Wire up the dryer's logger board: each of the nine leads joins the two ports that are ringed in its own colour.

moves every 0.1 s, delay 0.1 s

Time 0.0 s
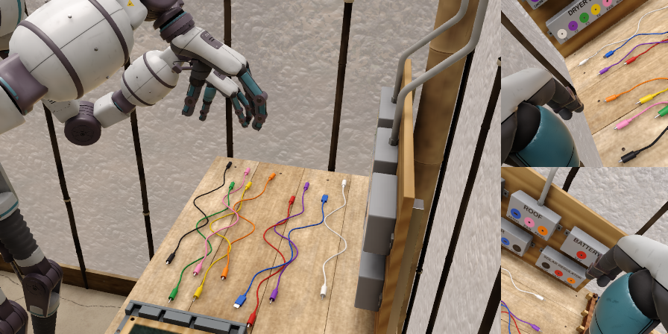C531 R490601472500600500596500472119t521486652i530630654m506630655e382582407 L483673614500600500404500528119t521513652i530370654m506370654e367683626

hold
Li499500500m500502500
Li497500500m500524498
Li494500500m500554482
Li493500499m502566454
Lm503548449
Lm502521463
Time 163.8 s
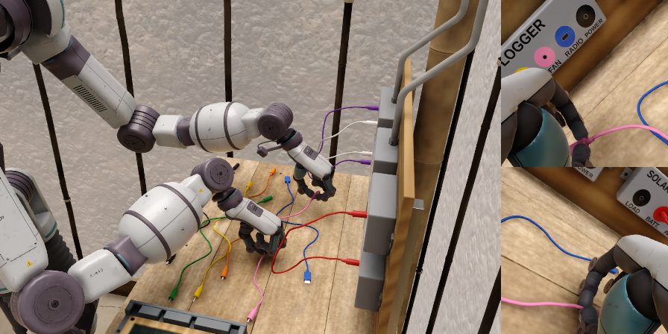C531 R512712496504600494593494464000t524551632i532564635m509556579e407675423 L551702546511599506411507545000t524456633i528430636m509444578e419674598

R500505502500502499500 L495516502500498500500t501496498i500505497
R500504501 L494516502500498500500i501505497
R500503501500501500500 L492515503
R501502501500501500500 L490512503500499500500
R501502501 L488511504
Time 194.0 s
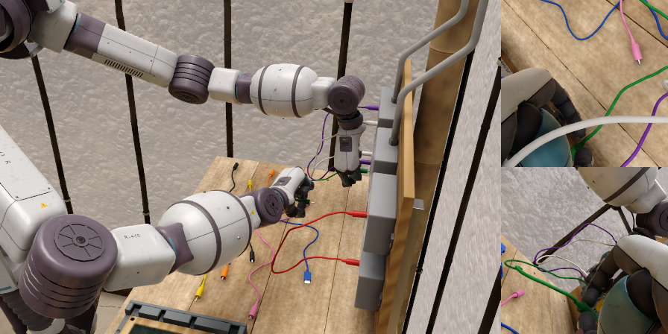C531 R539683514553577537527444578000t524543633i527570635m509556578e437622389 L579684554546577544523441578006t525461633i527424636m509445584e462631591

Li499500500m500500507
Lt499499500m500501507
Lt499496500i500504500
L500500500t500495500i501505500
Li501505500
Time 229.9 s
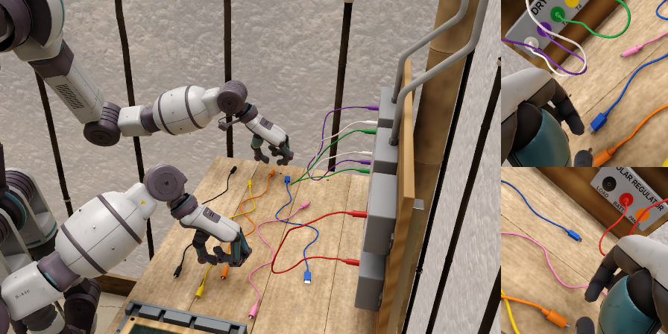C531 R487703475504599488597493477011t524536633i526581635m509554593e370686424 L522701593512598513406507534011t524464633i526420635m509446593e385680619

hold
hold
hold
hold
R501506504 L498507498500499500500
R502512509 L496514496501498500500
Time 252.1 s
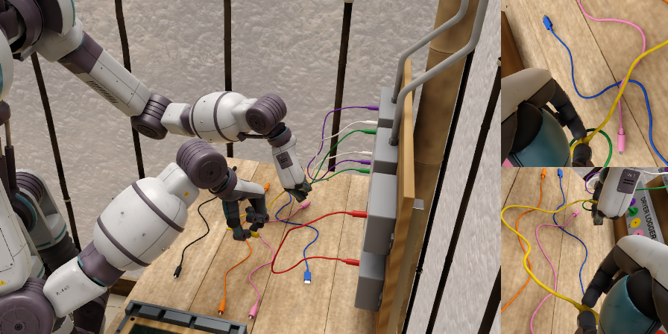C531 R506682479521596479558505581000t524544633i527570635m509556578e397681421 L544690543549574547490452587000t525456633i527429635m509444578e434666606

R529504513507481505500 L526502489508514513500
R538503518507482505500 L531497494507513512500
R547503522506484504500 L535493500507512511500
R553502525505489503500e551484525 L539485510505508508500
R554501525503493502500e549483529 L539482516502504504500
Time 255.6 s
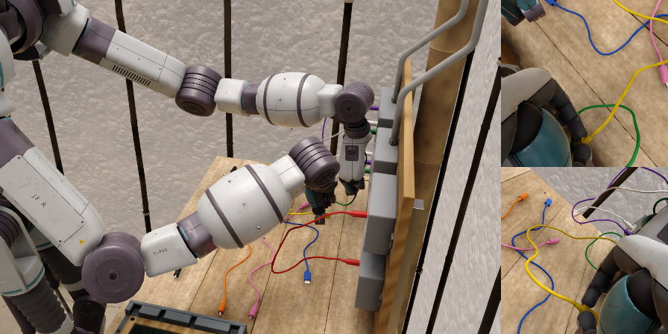C531 R548683499517599496530499595000t524543633i527570636m509556578e437666437 L578683541539578548522441578000t524456633i527429636m509444578e468636583

Lt500493497i501506497
Lt501492496i502508496
L501500499t501490496i502509496
Lt501489495i502510495
Lt501488495i501511494
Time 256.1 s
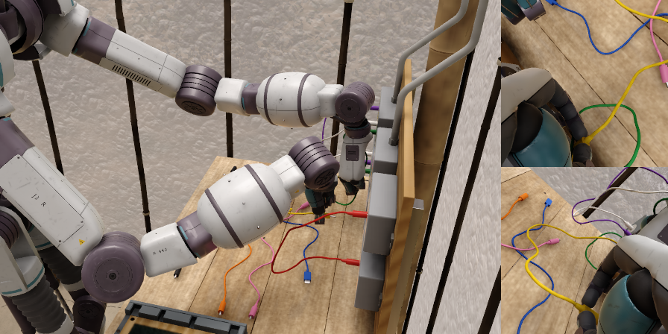C531 R548683499517599496530499595000t524543633i527570636m509556578e437666437 L578683541540578548522441578000t525456633i528429636m509444578e468636583

Lt501487494i502512493
L501501499500502499500t503480490i504518489m500500501
L501500499499504497500t504476486i505522485
L501500499499505496500t503475486i505523485
L503500499t503475485
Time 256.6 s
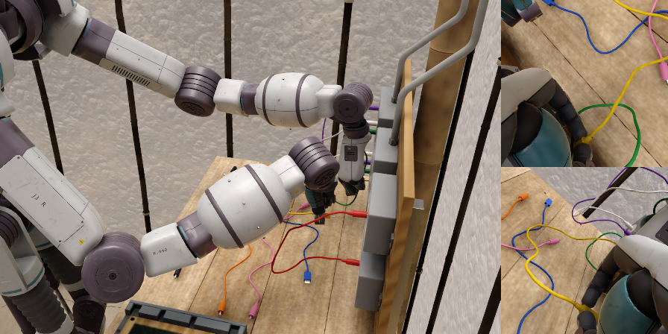C531 R548684499517599496530499595000t524543633i527570636m509556578e437666437 L578684541544577546523441578000t525455633i527429636m509444579e467638585

L504499498
L505499496i505524484
L505499496
L505499497
hold
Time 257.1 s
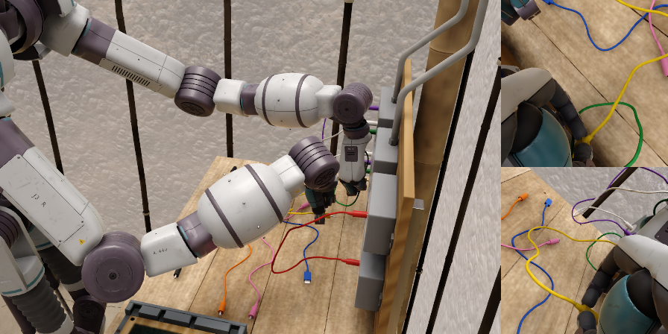C531 R548683499517599496530499595000t524543633i527570636m509556578e437666437 L580684541545577545523441577000t525455634i528430636m509444579e467637584

hold
hold
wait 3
L501500499t502476486i504522486
L500500500t501486492i502512492m500501505
Lt499499498i499499498m500501511
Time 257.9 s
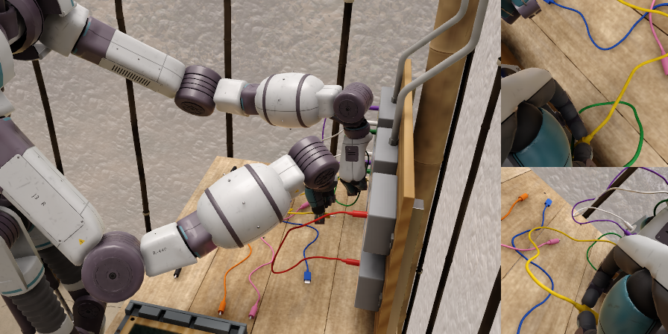C531 R548683499517599496530499595000t524543633i527570636m509556578e437666437 L580684541545577545523441577000t525455634i528430636m509445579e467637584

L499500500t499505500i499494500m500499510
L497500500t499506500i499493500m500499508
L494501502i499494500m500500503
L492502503i500498500m500501503
L491502504t499500500
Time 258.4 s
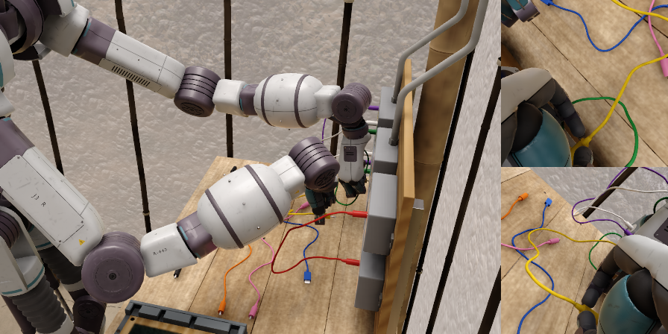C531 R548684499517599496530499595000t524543633i527570636m509556578e437666437 L578684541545577545523441577007t524461633i526422635m509445592e466639586

L494501502t500499500i500501500
Lt500499500
hold
hold
hold
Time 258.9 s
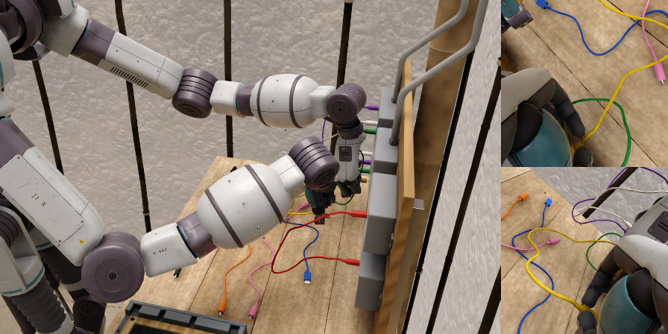C531 R548684499517599496530499595000t524543633i527570636m509556578e437666437 L576685542545577545523441577006t524460633i526423635m509446593e465640587

Lt500497500i500503500
Lt500496500i500505500
Lt500496500
Lt500497500i501505500
Lt500497500i501505500
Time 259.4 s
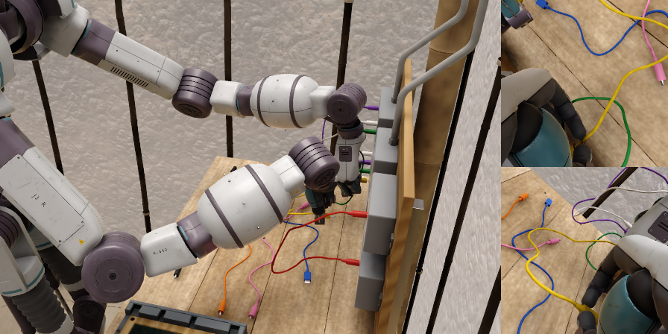C531 R548684499517599496530499595000t524543633i527570636m509556578e437666437 L576685542545577545523441577000t524456633i527428635m509446593e465640587

Lt500497500i501505500
Lt500497500i500505500
Lt500498499i500503499
Lt501491495i501509495m500500497
L500500500t502484491i503515491m500501496
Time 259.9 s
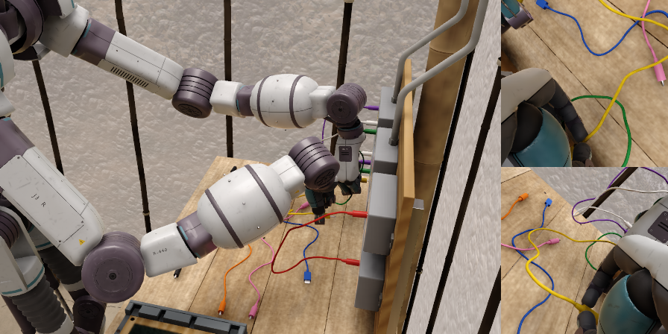C531 R548684499517599496530499595000t524543633i527570636m509556578e437666437 L576685542545577545523441577000t524454633i527432635m509446592e465640587

Lt502483491i503516490
Lm500500496
Lm500500496
Lm500500496
L502500499m500500496
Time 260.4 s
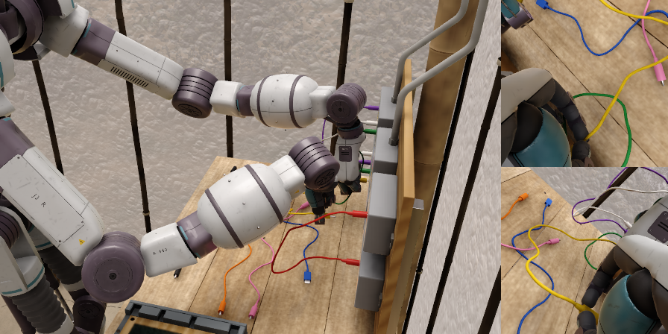C531 R548684499517599496530499595000t524543633i527570636m509556578e437666437 L576685542545577545523441577000t524452633i529434635m509446586e465640587

L506500498
L510500497m500500496
L513500496
L514500495t502484492m500499497
L515500495
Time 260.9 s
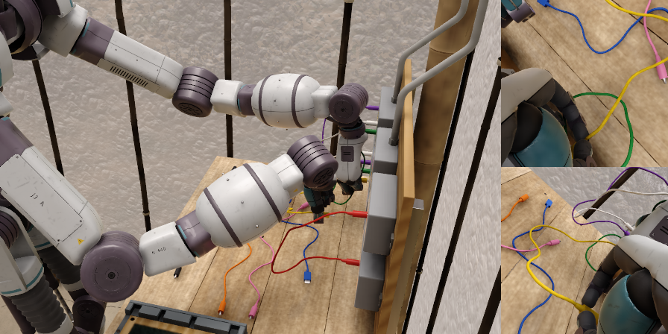C531 R547683499517598496530499595000t524543633i527570636m509556578e437666437 L578684541545577545523441577000t527453632i529434634m509446581e466638585

L512501496
Rt500505498i501494496 L511502496m500499499
L512503496
L512503498
hold
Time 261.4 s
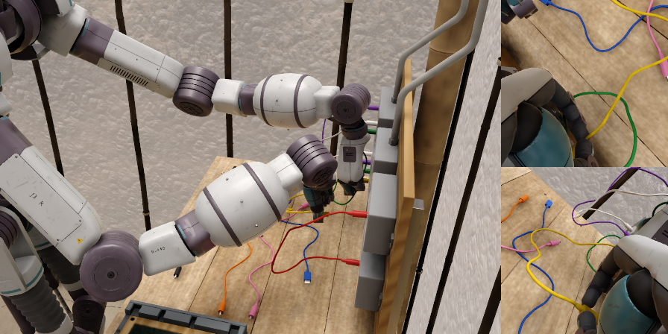C531 R547683499517598496530499595000t524543633i527570635m509556578e437666437 L579684541545577545523441577000t528453632i530434634m509444579e467637584

L512502498
L512502497
hold
hold
L506501498
L501500500t498487494i501512493m500500501
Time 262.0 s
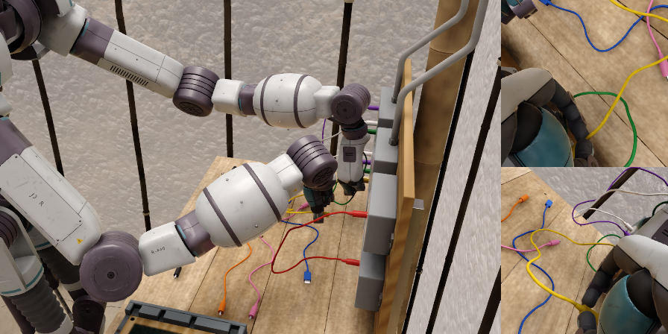C531 R547683499517598496530499595000t524543633i527570635m509556578e437666437 L579684541545577545523441577000t528453632i530434634m509444579e467638585

L500500500t497498498i500501498m500501506
Lt496508500i498488500m500502510
L499496497t497511501i498486501m500500508
L496491494t497512501i497486501m499499510
L492481491t498510502i498490501m499499509
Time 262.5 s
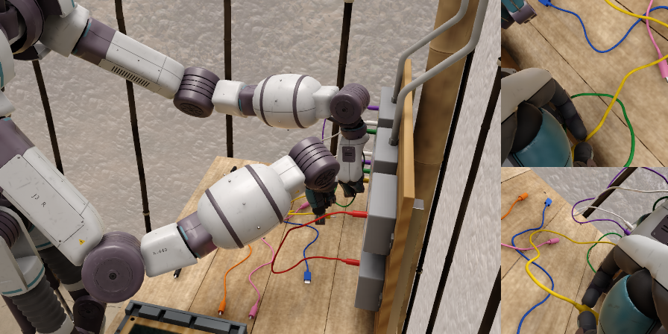C531 R548684499517599496530499595000t524543633i527570635m509556578e437666437 L578684541545577545523441577006t525461633i527423635m509445588e466638586

L488472488t498506501m499500508
L488459486t499502500i499498500m500500502
L489450484t501493498i501507498m500501497
L489444484499499500500t502486495i502514495
L485446485498497500500t502482493i503518493m500501496e509483502
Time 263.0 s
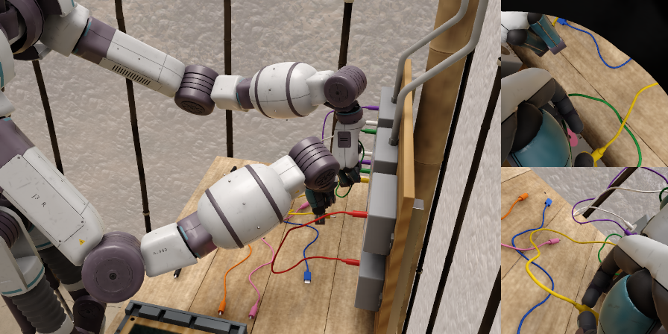C531 R548683499517599496530499595000t524543633i527570635m509556578e437666437 L572665535546577545523441577010t524464633i526419635m508446594e468635586

L475454491496493500500t501488495i502513494m500501496e504489514
L465463498494488500500t499509504i498491504m500499501
L458482507492484500500
L456496512491482500500i498489505
L457507517491481499500
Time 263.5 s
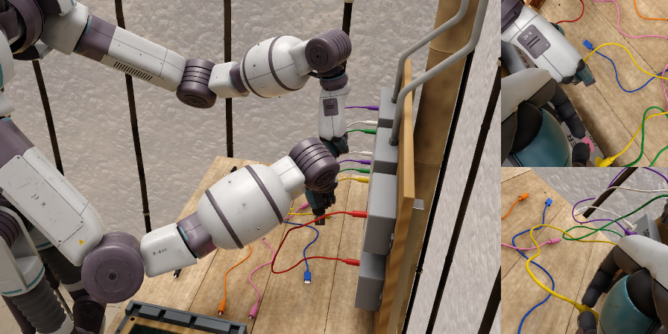C531 R548684499516599496530499595000t524543633i527570635m509556578e437666437 L556648533539581545509449585007t524461633i526421635m508446593e463639595

L458513518491481499500
L459517520491481499500
L460516521490482499500
L461517522490482498500
L463517523490482498500
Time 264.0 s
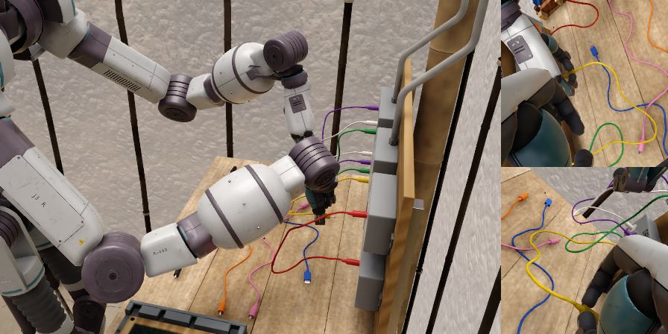C531 R548684499517599496530499595000t524543633i527570635m509556578e437666437 L535655542527587541479464591010t524464633i526420635m508446593e444656608

L464518523491483498500e453531517
L465517524491483498500
L465519524490483498500
L466518525490482497500
L466519525490483497500
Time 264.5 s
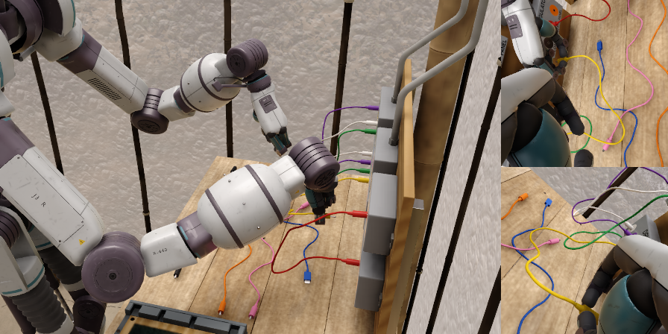C531 R548684499517599496530499595000t524543633i527570635m509556578e437666437 L517664554520593531451482585010t524464633i526420635m508446593e419670617

L467518526490483497500
L468519527490483497500e438520507
L468519526490483497500
L469519525491484497500
L471517524492485497500
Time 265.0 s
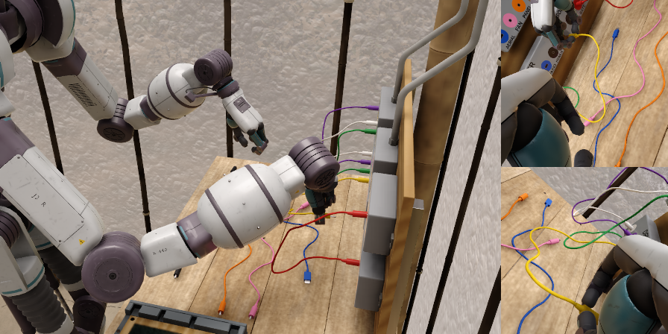C531 R548684499516599496530499595000t524543633i527570635m509556578e437666437 L501673567517597519427499568010t524464633i526420635m508446593e387680621

L478513519494488498500
L485509513496492499500
L494504506498496499500
hold
hold
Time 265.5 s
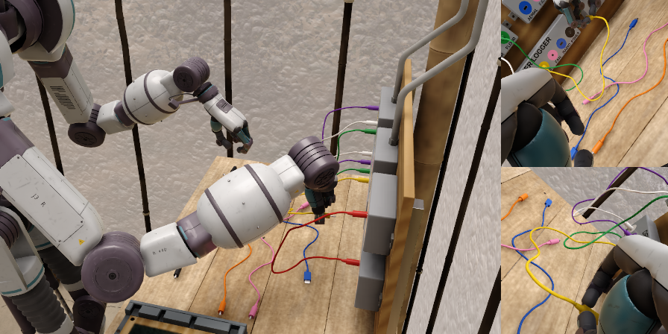C531 R548683499517599496530499595000t524543633i527570635m509556578e437666437 L492678574517598513418507556010t524464633i526420635m508446593e372682620

hold
hold
hold
R493498506
R485496514
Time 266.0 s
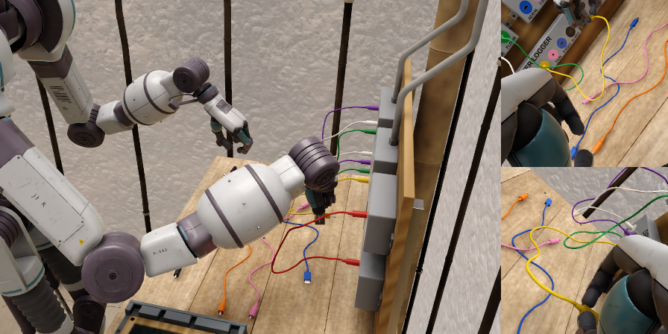C531 R547683499517599496530499595000t524543633i527570635m509556578e437666437 L493678574517598513418507556010t524464633i526420635m508446593e372682620

R475492527
R469486537e494504499
R469481547500501500500i501493496e499501503
R475478549500502499500t501507497i502492495e508495503
R482477553t501508497i502491495e516489507
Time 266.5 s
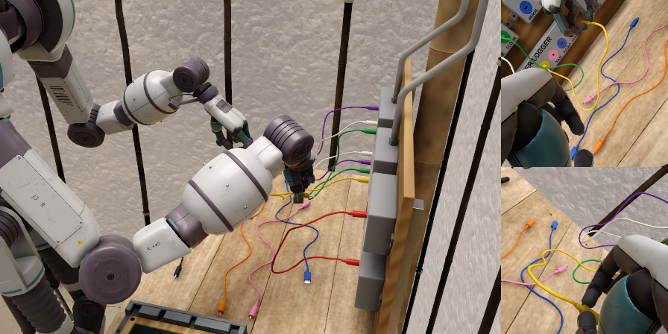C531 R534676518517598495531499595000t524543633i527570635m509556578e435668439 L493678574517598513418507556010t524464633i526420635m508446593e373682620

R488475553500502500500t501509496i502490494e526480504
R493473554t502510496i502489493e532474507
R494475554500501500500t502512495i502487492e536467505
R496476555e535468512
R498475554501499500500e529474526
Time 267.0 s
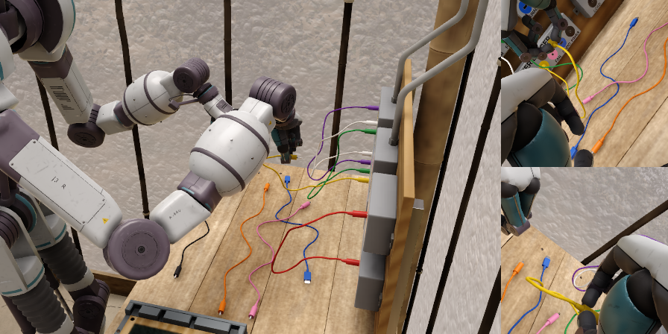C531 R530663545518598494534500594000t524544633i527570635m509556578e451654442 L493678574517598513418507556010t524464633i526420635m508446593e373682620

R501478555502498501500
R507478555502498501500t501510496i502489494
R522478547501498500500t501508497i502490495
R537482536501498500500t501509496i502489494
R550486520t502511496i503488493
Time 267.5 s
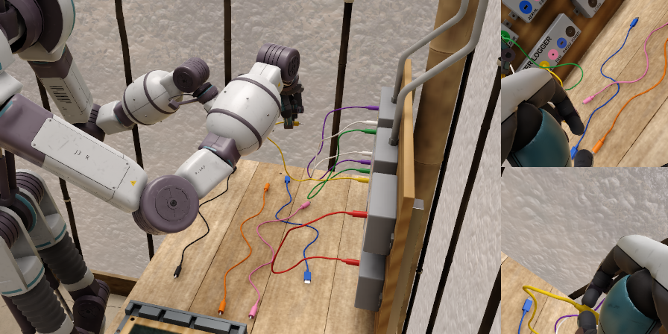C531 R538653570517599496531499595000t524544633i527570636m509556578e462643463 L493678574517598513418507556010t524464633i526420635m508446593e373682620

R556490508501499500500t502511495i503487492
R558493498e523459511
R555494495e525453504
R552495493e523451500
R547497493e519453504
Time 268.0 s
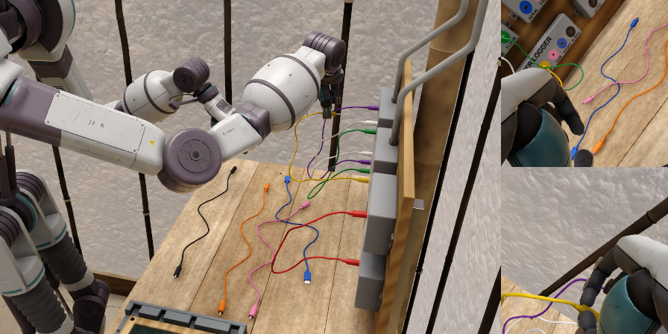C531 R564650571516599496530499596000t524544633i530569636m509556578e474621471 L493678574517598513418507556010t524464633i526420635m508446593e373682620

R542498492e516457505
R536497492e512462507
R526500492e508473506
R517500493e505483504
R508499496e502492501
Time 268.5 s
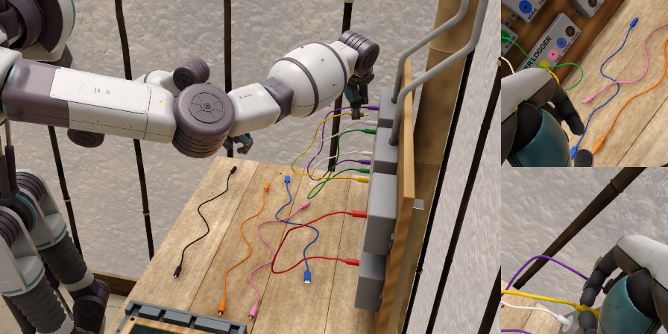C531 R580649568516599496530499595000t524544633i530569636m509556578e479604474 L493678574517598513418507556010t524464633i526420635m508446593e372682620

Rt502507497i500491494e501498500
Rt502504499i499494496
hold
hold
R501501500
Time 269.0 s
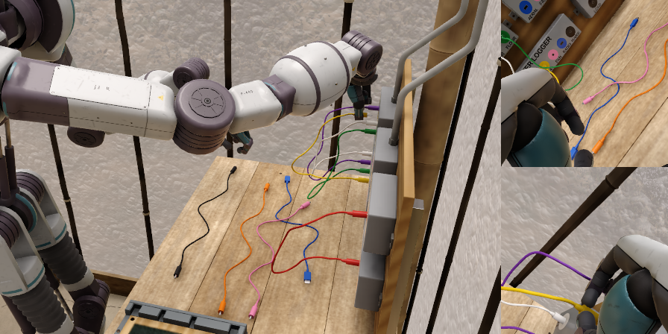C531 R580649567517599497530498595000t525543634i527569635m509556578e479604474 L493678574517598513418507556010t524464633i526420635m508446593e372682620

R503501500500501501500
R505500500500502502500e502492505
R508500500500503503500e503487508
R509500499501504503500e502486509
R508500499e501489508
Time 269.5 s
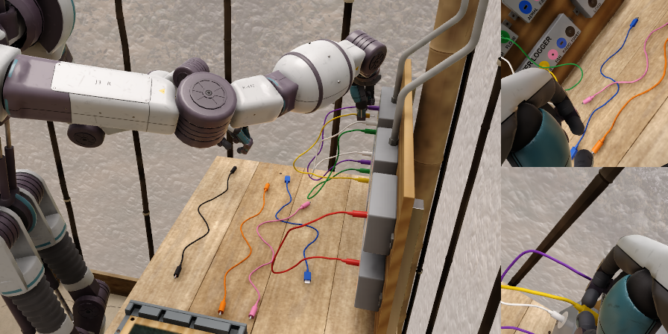C531 R583649567513599497533499594000t525543634i527569635m509556578e480600478 L493678574517598513418507556010t524464633i526420635m508446593e373682620

R506498498e501491504
R503500499e501494503
R502501499e501495501
R502498499e502493499
Re502494498
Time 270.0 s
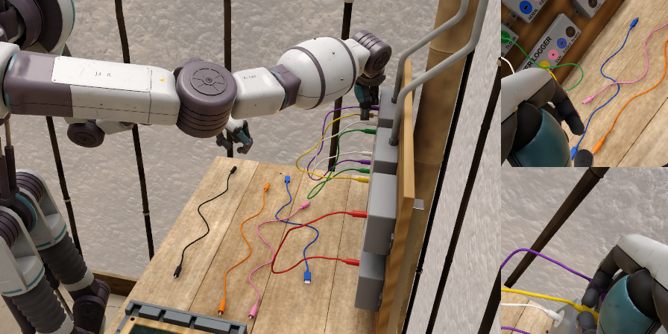C531 R585649567513599497534498594000t525543634i527570635m509556578e481596479 L493678574517598513418507556010t524464633i526420635m508446593e373682620

R501499498t501506497
Rt501507497i502492496
R502500498t501506497i501493496e502494499
R502501499t501505498i501494496e502493501
Ri501493496e501495501
